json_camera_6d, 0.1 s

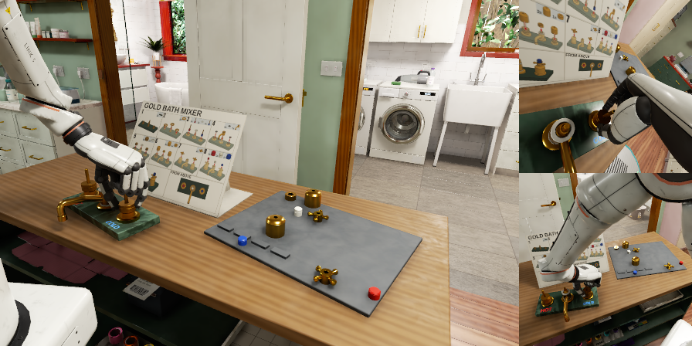R -341 74 875, -2 93 37, 99 -3 13, 18, tips 16 39 176, 21 92 178, 9 64 89, -14 61 79, -31 60 72. Base. Camera 464, 2 -93 -36
{"arm": {"position": [-0.341, 0.074, 0.875], "rotation": [-0.132, -0.372, 0.919, 0.991, -0.032, 0.129], "gripper": 0.018, "thumb": [0.016, 0.039, 0.176], "index": [0.021, 0.092, 0.178], "middle": [0.009, 0.064, 0.089], "ring": [-0.014, 0.061, 0.079], "little": [-0.031, 0.060, 0.072]}, "base": [0.000, 0.000, 0.000]}

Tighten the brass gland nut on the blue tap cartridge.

{"arm": {"position": [-0.341, 0.074, 0.875], "rotation": [-0.118, -0.372, 0.921, 0.993, -0.027, 0.116], "gripper": 0.004, "thumb": [0.024, 0.055, 0.172], "index": [0.023, 0.077, 0.174], "middle": [0.009, 0.063, 0.089], "ring": [-0.015, 0.062, 0.079], "little": [-0.031, 0.060, 0.072]}, "base": [0.000, 0.000, 0.000]}
